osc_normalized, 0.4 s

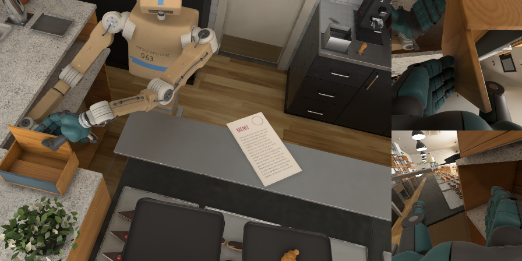R 651 -282 1112, 34 94 -7, 91 -35 -21, 156, tips 0 -96 181, 43 93 184, 14 93 184, -14 93 184, -43 93 184. L 731 -270 1383, 36 -79 -50, 93 30 20, 11, tips 0 20 176, 43 -16 182, 14 -16 182, -14 -16 182, -43 -16 182. Camera 1295 360 2516, -56 -5 -83, -22 97 9

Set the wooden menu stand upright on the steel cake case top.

[0.007, 0.002, -0.003, 0.000, 0.000, 0.000, -1.00, 0.000, 0.000, 0.000, 0.000, 0.000, 0.000, 0.000, 0.000, 0.000, 0.000, 0.000, 0.000, 0.000, 0.000, 0.000, -0.103, 0.084, 0.163, 0.000, 0.000, 0.000, 1.00, 0.000, -0.013, 0.001, 0.000, 0.010, -0.001, 0.000, 0.010, -0.001, 0.000, 0.013, -0.002, 0.000, 0.012, 0.000]
